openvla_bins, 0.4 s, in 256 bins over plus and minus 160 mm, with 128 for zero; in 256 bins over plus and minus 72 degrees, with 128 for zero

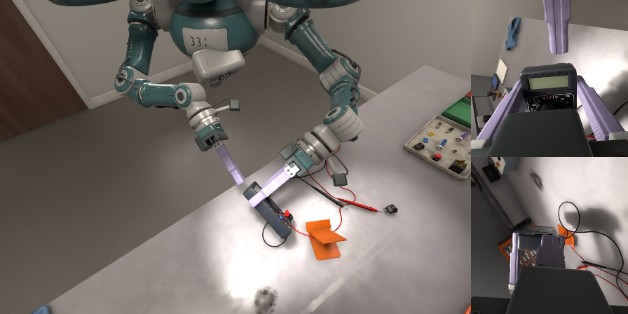R 9 51 507, 51 86 -5, 22 -7 97, 0. L 49 86 483, -72 66 22, 23 -7 97, 69. Camera 562, -5 -63 -78

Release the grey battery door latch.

133 152 129 127 128 123 0 128 128 128 128 128 128 187
